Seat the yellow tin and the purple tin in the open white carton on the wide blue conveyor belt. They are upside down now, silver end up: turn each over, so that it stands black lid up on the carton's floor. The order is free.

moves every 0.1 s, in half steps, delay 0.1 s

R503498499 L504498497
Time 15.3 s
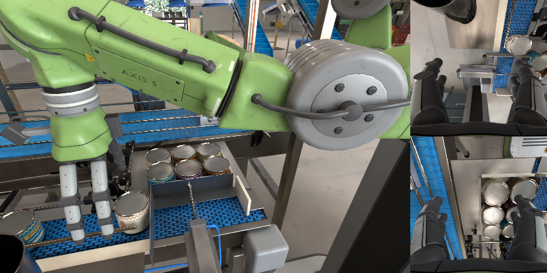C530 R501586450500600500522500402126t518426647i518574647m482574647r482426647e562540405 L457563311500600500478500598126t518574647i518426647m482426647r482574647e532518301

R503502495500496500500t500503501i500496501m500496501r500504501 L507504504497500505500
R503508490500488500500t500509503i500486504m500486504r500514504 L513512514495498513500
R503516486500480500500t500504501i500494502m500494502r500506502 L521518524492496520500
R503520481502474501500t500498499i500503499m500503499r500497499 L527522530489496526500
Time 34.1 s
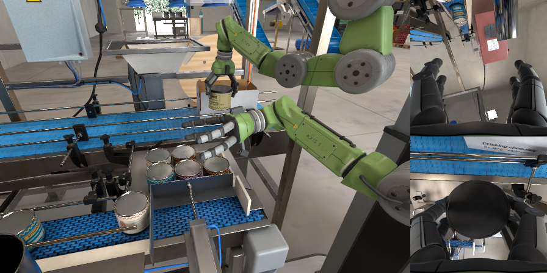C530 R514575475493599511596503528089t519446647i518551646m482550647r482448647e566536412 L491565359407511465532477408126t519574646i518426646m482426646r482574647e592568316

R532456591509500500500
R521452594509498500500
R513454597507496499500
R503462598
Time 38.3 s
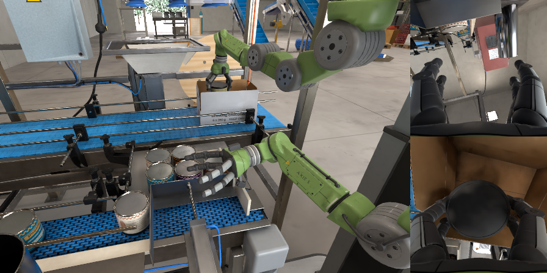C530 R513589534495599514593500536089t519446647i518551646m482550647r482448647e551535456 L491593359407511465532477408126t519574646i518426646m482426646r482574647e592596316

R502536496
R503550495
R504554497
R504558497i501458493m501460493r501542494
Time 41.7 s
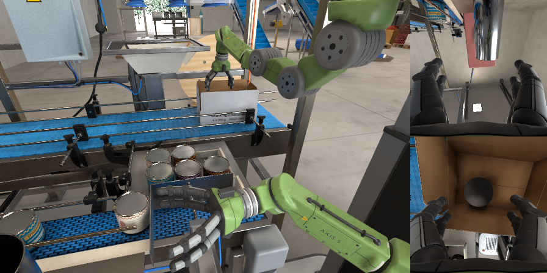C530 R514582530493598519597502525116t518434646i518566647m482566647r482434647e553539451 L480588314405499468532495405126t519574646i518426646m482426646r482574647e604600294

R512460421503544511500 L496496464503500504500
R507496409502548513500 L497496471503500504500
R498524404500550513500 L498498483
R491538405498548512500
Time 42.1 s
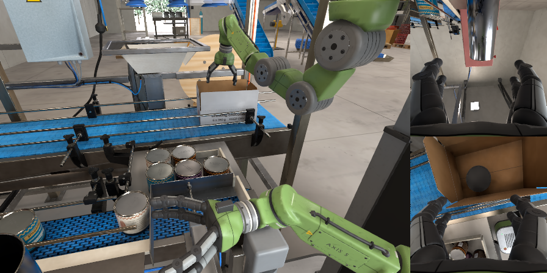C530 R516573514491596526599511494116t518434646i518566647m482566647r482434647e556546438 L478587306405497468532498405126t519574646i518426646m482426646r482574647e606601292

R481544407494546511500
R473544409493546510500 L503498499
R467542408494546508500
R464538409492544507500
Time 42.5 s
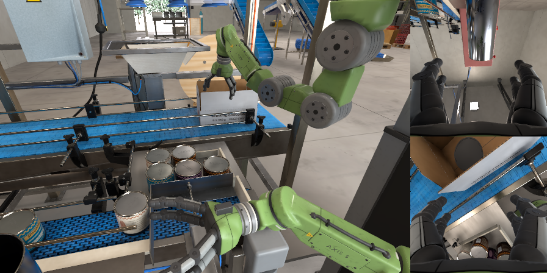C530 R511582494492596527589519460116t518434646i518566647m482566647r482434647e558558423 L478587305405497468532499405126t519574646i518426646m482426646r482574647e606601292

R464534409492542507500
R464532409492542507500
R462530408490542506500
R462530408488542505500e496502464 Le501500498
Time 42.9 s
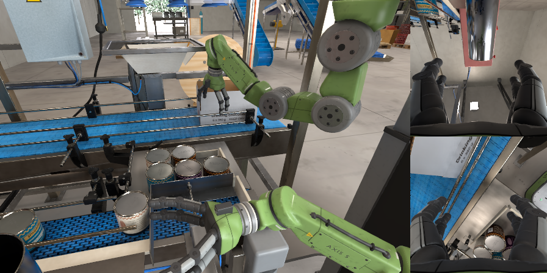C530 R504589477495597525573521435116t518434646i518566647m482566647r482434647e557565413 L478587305405497468532499405126t519574646i518426646m482426646r482574647e606601292

R464528409488542505500e500494466
R465526407490544506500e499496468
R467526406490544506500e500496469 Le500504500
R470526406490544506500e499498472
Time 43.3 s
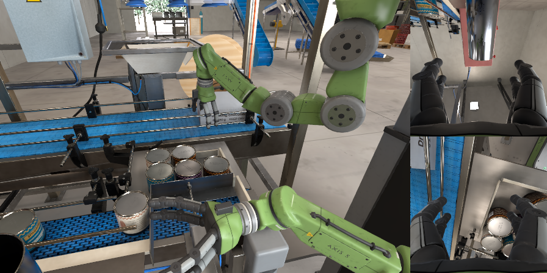C530 R495596454498598519544518412116t518434646i518566647m482566647r482434647e556565406 L478587305405497468532499405126t519574646i518426646m482426646r482574647e606600292

R470524406490544506500e498502474
R473522405488546505500e496504478
R477526405488546505500e495506479
R481524407489546503500e499506477
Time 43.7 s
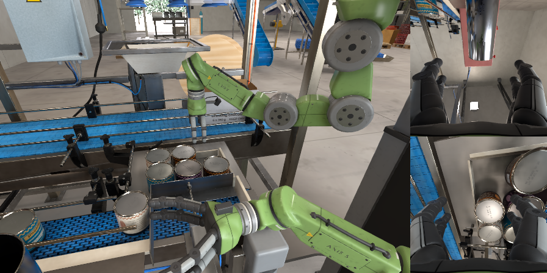C530 R488602433500599512511512401116t518434646i518566647m482566647r482434647e556566399 L478587305405497468532499405126t519574646i518426646m482426646r482574647e606600292

R484520413489544503500e495504479
R487516421489540503500e496504482
R489514429492534503500e497506485
R492510437493530501500
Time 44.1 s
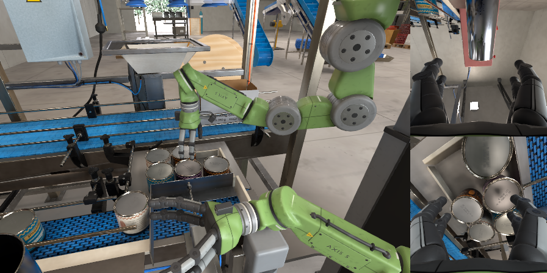C530 R484607414500600505478505403116t518434646i518566647m482566647r482434647e555567395 L478587305405497468532499405126t519574646i518426646m482426646r482574647e606600292

R493508449493526501500
R496506460495520502500e497504492
R499502477497512501500e501500494
Re499498497
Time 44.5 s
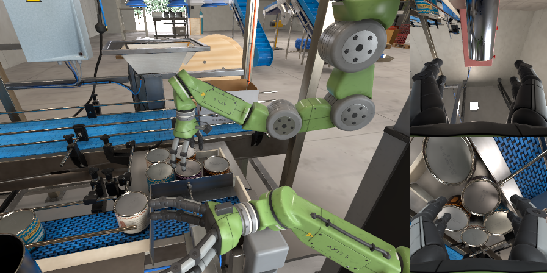C530 R482609402501600501459501409116t518434646i518566647m482566647r482434647e555568392 L478587305405497468532499405126t519574646i518426646m482426646r482574647e606600292

R503498499499500502500
hold
hold
hold
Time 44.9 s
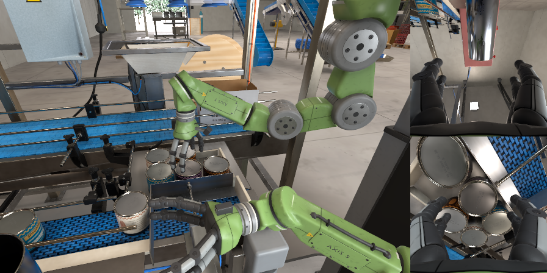C530 R482609401500600500457500410116t518434646i518566647m482566647r482434647e555568392 L478587305405497468532499405126t519574646i518426646m482426646r482574647e606600292

hold
R502498501
R501500503
hold
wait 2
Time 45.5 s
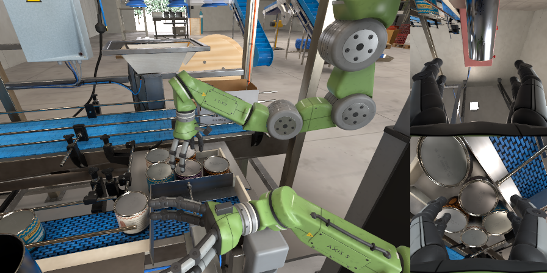C530 R481610402500600500458500409116t518434646i518566647m482566647r482434647e555569392 L478587305405497468532499405126t519574646i518426646m482426646r482574647e606600292

Rt500499500i500505499m500498500r500495499
Ri500513495r500487495
Rt500499500i500514495r500486495
Ri500514494r500486494
Ri500513494r500487494
Ri500511494r500489494
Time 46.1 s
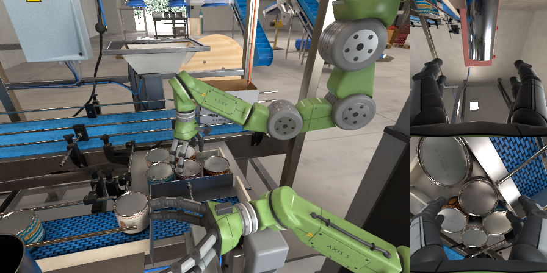C530 R481610401500600500458500409126t518433646i518580642m482564647r482420642e555569392 L478587305405497468532499405126t519574646i518426646m482426646r482574647e606600292

Ri500508496r500492496
Ri500506497r500494497
Ri500505498r500495498
Ri500505497r500495497
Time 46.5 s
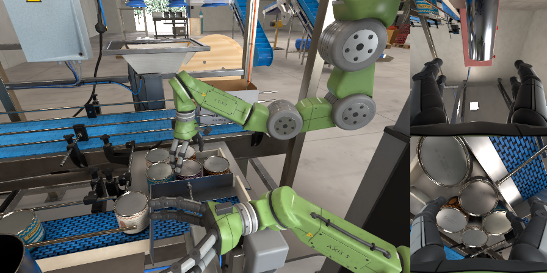C530 R481610401500600500458500409126t518433646i518592636m482564647r482408636e555569392 L478587305405497468532499405126t519574646i518426646m482426646r482574647e606600292

Ri500505497r500495497
Rt500501500i500505496r500495496
R503500499t500500501i500507495r500493495
R502512501
R502526501
R502536501i500501499
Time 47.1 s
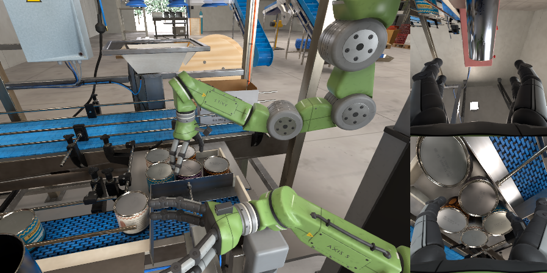C530 R482611402500600500458500409126t518433647i518603629m482564647r482397629e555569392 L478587305405497468532499405126t519574646i518426646m482426646r482574647e606600292

R502540501
R502538501
R503528499
R503514499t500500499
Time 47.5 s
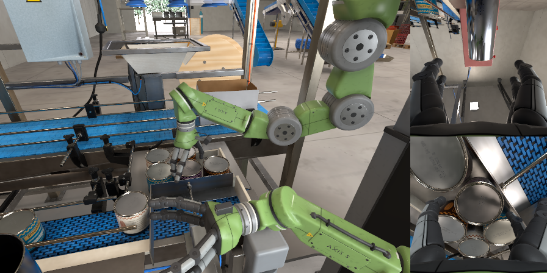C530 R481618402500600500458500409126t518432647i518603628m482564647r482397628e556574392 L478587305405497468532499405126t519574646i518426646m482426646r482574647e606600292

hold
hold
hold
Rt500503500m500485501
Rt500513503m500472503
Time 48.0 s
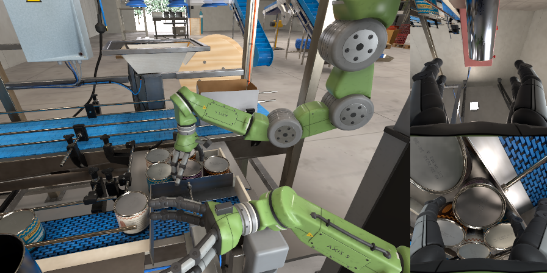C530 R482621402500600500458500409126t518433646i518604628m482563647r482397628e556575392 L478587305405497468532499405126t519574646i518426646m482426646r482574647e606600292

Rt500521504m500472501
Rt500519503m500473499
Rt500518502m500473497
Rt500520502
Rt499523502
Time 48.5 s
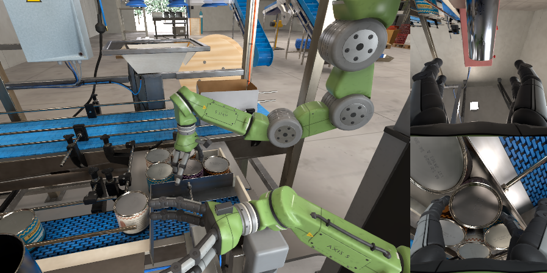C530 R482621402500600500458500409126t519442649i518604628m482546649r482397628e556575392 L478587305405497468532499405126t519574646i518426646m482426646r482574647e606600292

Rt499525502
Rt498528501
Rt498529501
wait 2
R499478497497500501500
R496450498
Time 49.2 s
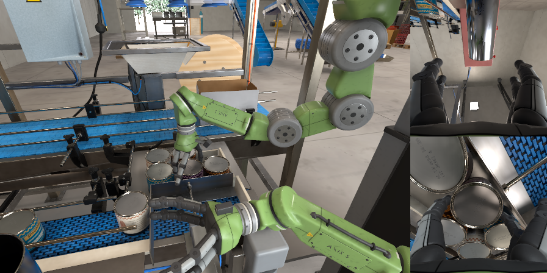C530 R482621402501600501458501409126t519445651i518604628m482548649r482397628e556575392 L478587305405497468532499405126t519574646i518426646m482426646r482574647e606600292

R496422500
R498404499
R497396496499500502500
R487398491500502504500
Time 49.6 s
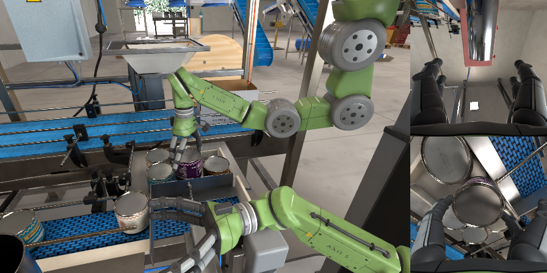C530 R480604402500600500458500409126t519447652i518604628m482550649r482397628e554567392 L478587305405497468532499405126t519574646i518426646m482426646r482574647e606600292

R456422477503504508500
R429448459503506511500e443474488
R426458439502510510500e444474478
R438454425500512509500e456462472 Le500500500
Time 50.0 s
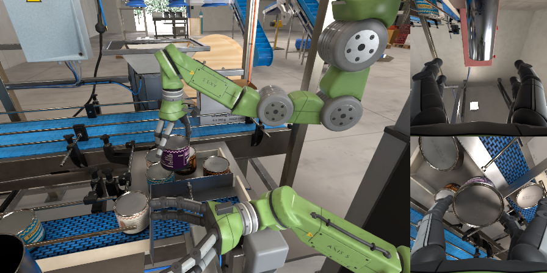C530 R469590396495600501454499411126t519447652i518604628m482550649r482397628e546557391 L478587305405497468532499405126t519574646i518426646m482426646r482574647e606600292

R455450413498514508500e463458467
R469448407497514505500e467456463 Le500498500
R476448404498514504500e469450459 Le500502500
R477454400497514501500e468452458 L503498499e497506501
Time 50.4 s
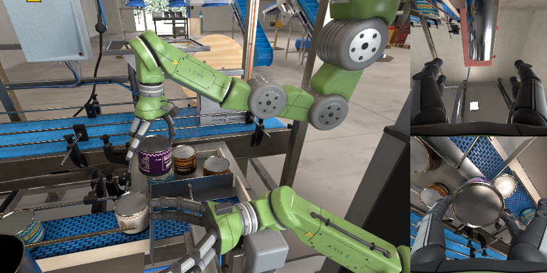C530 R459580377492600502445497416126t519447652i518604628m482550649r482397628e537548384 L478587305405497468532499405126t519574646i518426646m482426646r482574647e606600292

R478462399496516498500e462464456
R479470397496516498500e460472452
R479476397496514498500e461474450
R482482396495514497500e461474448
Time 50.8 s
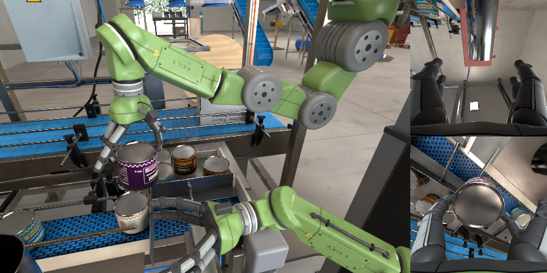C530 R455574358493600501437497423126t519447652i518604628m482550649r482397628e529539374 L478587305405497468532499405126t519574646i518426646m482426646r482574647e606601292

R485488395496516495500
R486492396497516496500 L501498503
R488498401497514496500 L494498520
R491504412496512495500 L485498537
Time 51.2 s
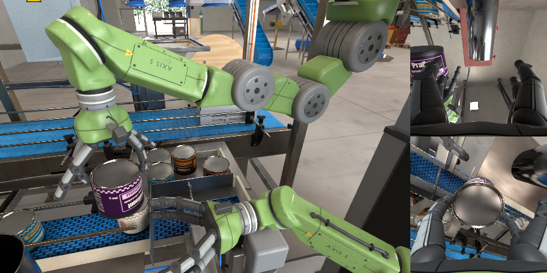C530 R450572332498600500427499432126t519447652i518604628m482550649r482397628e520533362 L478587306405497468532499405126t519574646i518426646m482426646r482574647e606601292

R496508426495510497500 L472498551
R499510436496510498500 L458498550
R501512446496508498500 L451498533
R503510459496506498500 L449496512
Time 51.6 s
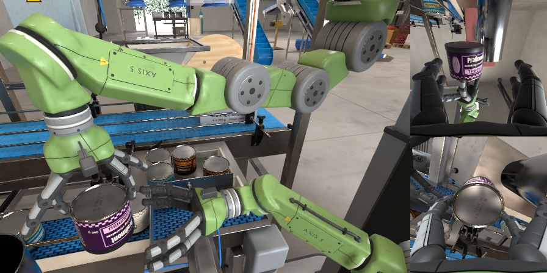C530 R449575315502600498422500438126t519447652i518604628m482550649r482397628e515530352 L470587316405497468533499405126t519574646i518426646m482426646r482574647e597600297

R505504478497504501500 L454496497
R504500493i500499501 L464496491
Ri500498502 L483498493
Ri500497503 L496498498
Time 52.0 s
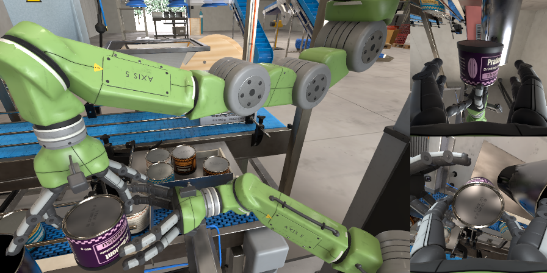C530 R449576311502600497420500440126t519447652i518604627m482550649r482397628e514530349 L461586315405497468532499405126t519574646i518426646m482426646r482574647e589599301

Ri500497503
Ri500496504
hold
hold
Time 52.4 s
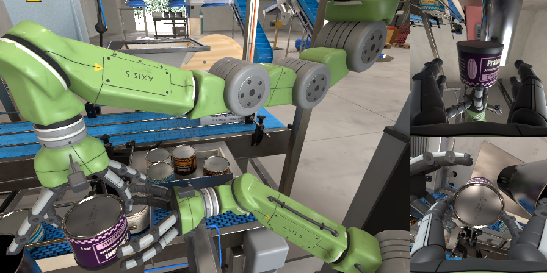C530 R449576311501600497420499440126t519447652i518604628m482550649r482397628e514530349 L460586315405497468532499405126t519574646i518426646m482426646r482574647e588598301

R504498505
R506498505
L503498504
hold
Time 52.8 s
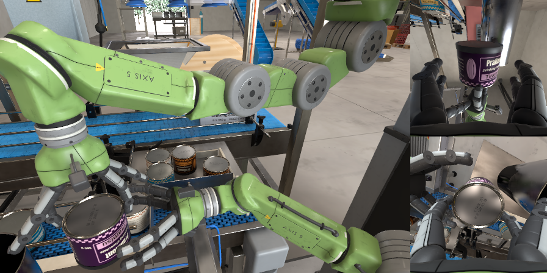C530 R449576311501600497420499440126t519447652i518603629m482550649r482397628e515531350 L460586315405497468532499405126t519574646i518426646m482426646r482574647e589598301

L502498501
hold
L489498494t500494500i500507500m500507500r500495499
L469498486496500503500t500488500i500512500m500512500r500489499
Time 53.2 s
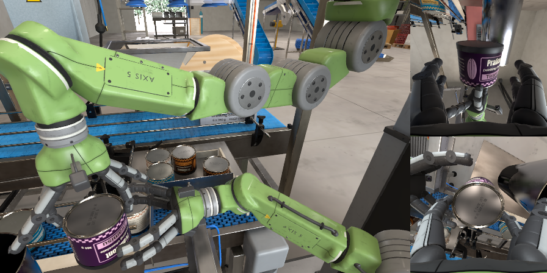C530 R449576311501600497420499440126t519447652i518603629m482550649r482397628e515531350 L460586315405497468532499405126t519574646i518426646m482426646r482574647e588598301

L459498483t500488500i500512500m500512500r500489500
L463498485496500503500t500491500i500512500m500512500r500489500
L473498491t500494500i500511500m500511500r500488500
L485498494t500496500i500505500m500505500
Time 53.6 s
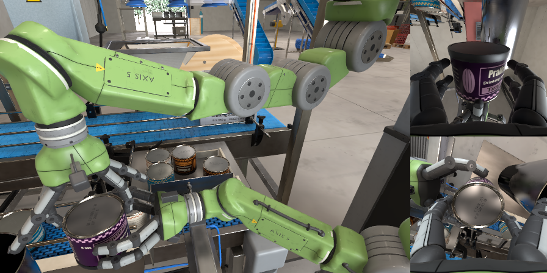C530 R449576311501600497420499440126t519447652i518603629m482550649r482397628e515531350 L451586312405494468532497405101t519559647i518442647m482442647r482559647e583597302

L495496497t500497500i500499500m500499500r500500499
Lt500497502i500515501m500516501r500486501
Lt500486502i500532499m500533499r500470500
Lt500477501i500544495m500544495r500458496
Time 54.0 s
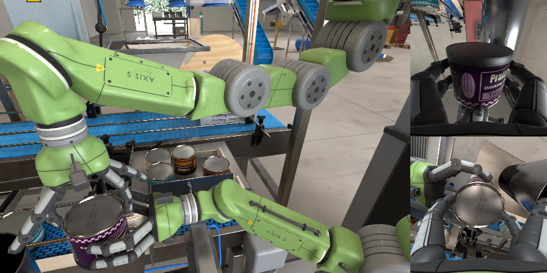C530 R449576311501600497420499440126t519448652i518603629m482551649r482397628e515531350 L450586311405494468532497405097t519557647i518444647m482443646r482556646e581596303

Lt500476500i500540495m500541495r500457496
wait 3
R504492505 L503492499
R504486505 L503486499
R504476505 L503476499
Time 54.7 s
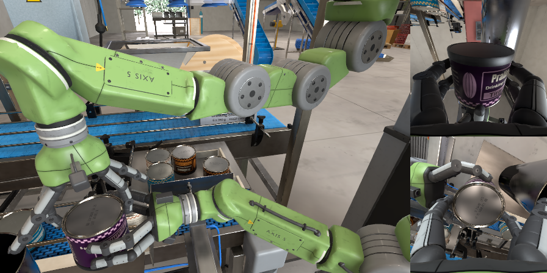C530 R449576311501600496420499440126t519448652i518603629m482551649r482397628e515531350 L450586311405494468532497405094t519557648i518447647m482446647r482556646e581596303

R504470505i500502498 L502470501
R509468509 L506468505
R513470518 L511472514
R520478531 L520478526
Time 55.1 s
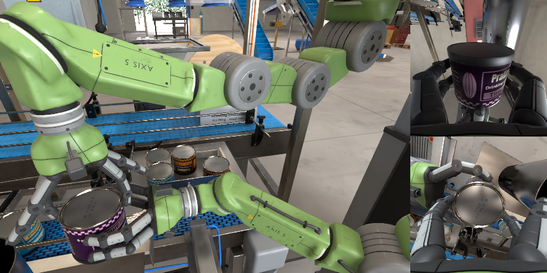C530 R449571312501600497420499440126t519449652i518601630m482552649r482397628e515527350 L450580312405495468532497405094t519557648i518447647m482446647r482556646e580596303

R527484539 L525486535
R525490538 L523490534
R520492531 L518494525
R512496515 L511496514
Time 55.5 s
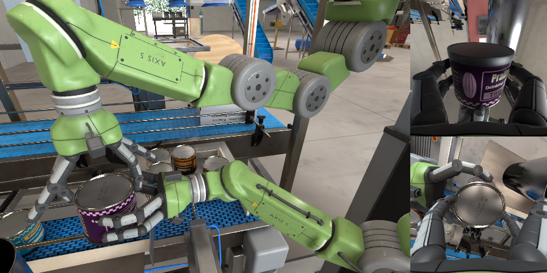C530 R454567319501600496420499440126t519449652i518602630m482552649r482397628e519529354 L454577319405494468532497405094t519557648i518447647m482446647r482556646e582596305

R504498505
hold
hold
Rt499517500m500475499
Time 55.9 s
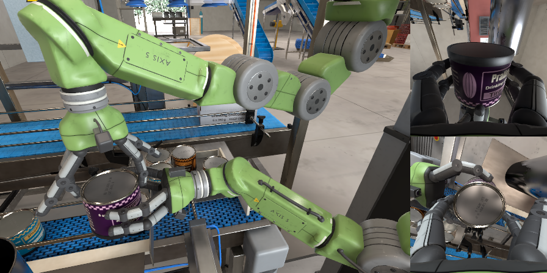C530 R455567320501600497420499440126t519449652i518602630m482552649r482397628e520530355 L455577320405495468532497405094t519557648i518447647m482446647r482556646e582596305

Rt499506501i500501500m500492501
R505494503t500499500m500501500
R504494502
R504494500i500501500
